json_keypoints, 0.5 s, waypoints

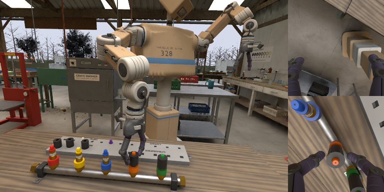R 434 -403 951, 0 0 -100, -44 90 0, 44, tips 0 -31 146, 0 30 147. L 303 360 1261, 0 0 -100, 0 -100 0, 126, tips 0 75 146, 0 -74 147. Base. Camera 848 -580 1275, -87 44 -23, 44 90 4
{"right": {"points": [434.7, -402.9, 1071.3, 448.6, -432.2, 951.4, 420.2, -374.7, 951.3], "thumb": [0.0, -30.6, 146.2], "index": [0.0, 30.2, 146.8]}, "left": {"points": [303.6, 359.9, 1380.6, 303.4, 286.8, 1260.7, 303.3, 432.9, 1260.6], "thumb": [0.0, 74.6, 146.0], "index": [0.0, -74.1, 146.5]}, "base": [0.0, 0.0, 0.000]}

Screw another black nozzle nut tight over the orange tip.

{"right": {"points": [434.7, -402.8, 1071.5, 466.8, -402.5, 951.5, 402.6, -404.1, 951.6], "thumb": [0.0, -31.0, 146.2], "index": [0.0, 30.4, 146.8]}, "base": [0.1, 0.2, 0.000]}
